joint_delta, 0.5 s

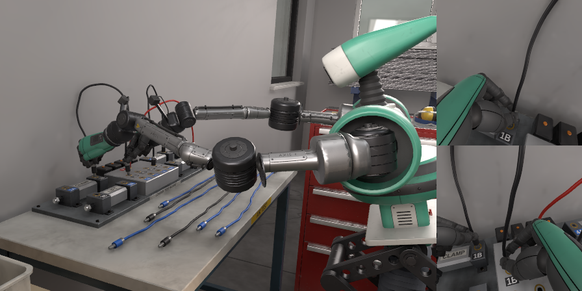R joints 110 -11 -96 37 60 -51 105, 769 150 108, 30 55 -78, 87 -50 -1, 0, tips 16 40 124, 17 55 126, 7 45 63, -10 43 56, -22 42 51. L joints 94 27 -58 49 49 -51 72, 842 220 107, 40 -50 -77, -79 -62 0, 0, tips 15 -39 125, 16 -57 126, 7 -44 68, -10 -41 61, -21 -40 55. Torso joints 134. Base. Camera 76 1103 413, 38 -90 -21, -92 -40 5

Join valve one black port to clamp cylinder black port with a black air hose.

R493495499490498505497500t501515494i503480492m500500500r500500500l500500500 L496498500495499504498500t500491497i502510497m500500500r500500500l500500500 B500500500
